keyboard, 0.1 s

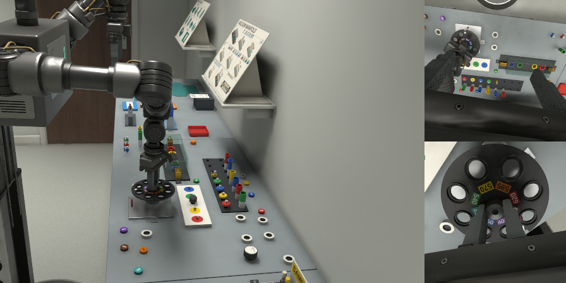R -155 712 1270, 0 100 0, -38 0 -93, 23. L -299 304 1386, 0 100 0, -8 0 100, 110. Base. Camera 808, 3 39 92, 100 -7 0

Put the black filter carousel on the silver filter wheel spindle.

R> f2 x8
